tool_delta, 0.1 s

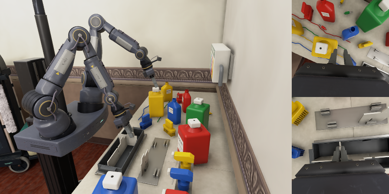R -98 515 810, 39 91 -11, -29 0 -96, 3. L 50 341 1122, 37 93 3, 8 1 -100, 21. Base. Camera 593, -2 35 94, 100 4 0

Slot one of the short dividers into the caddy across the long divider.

R497500504500499500497 L500500500500500500500 B500500500
